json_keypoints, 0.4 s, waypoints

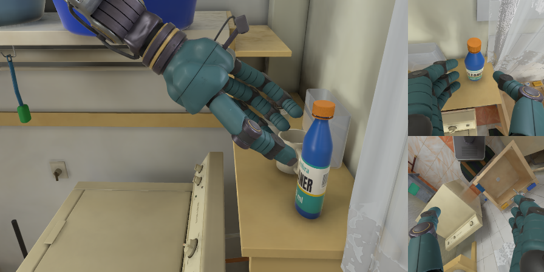R 639 104 233, 0 0 -100, 0 100 0, 202, tips 0 -119 232, 37 116 235, 0 116 235, -37 116 235. L 357 971 165, 63 51 -59, 63 -78 0, 97, tips 0 64 232, 37 -61 234, 0 -61 234, -37 -61 234. Camera 659 515 425, -67 60 -44, 67 74 -1
{"right": {"points": [638.3, 104.2, 353.1, 638.7, -6.4, 232.9, 638.9, 215.3, 233.3], "thumb": [0.0, -119.0, 232.1], "index": [36.8, 116.3, 234.7], "middle": [0.0, 116.3, 234.7], "ring": [-36.8, 116.3, 234.7]}, "left": {"points": [281.8, 910.0, 235.6, 394.2, 925.3, 165.1, 320.7, 1016.3, 164.7], "thumb": [0.0, 63.9, 231.7], "index": [36.8, -61.4, 234.3], "middle": [0.0, -61.4, 234.3], "ring": [-36.8, -61.4, 234.3]}}

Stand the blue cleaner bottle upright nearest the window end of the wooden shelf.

{"right": {"points": [640.1, 107.2, 352.4, 640.1, -3.6, 232.3, 640.3, 218.1, 232.4]}, "left": {"points": [323.1, 947.2, 193.9, 435.6, 962.7, 123.4, 361.4, 1054.0, 123.3], "thumb": [0.0, 65.0, 231.5], "index": [36.9, -61.6, 234.3], "middle": [0.0, -61.6, 234.3], "ring": [-36.9, -61.6, 234.3]}}
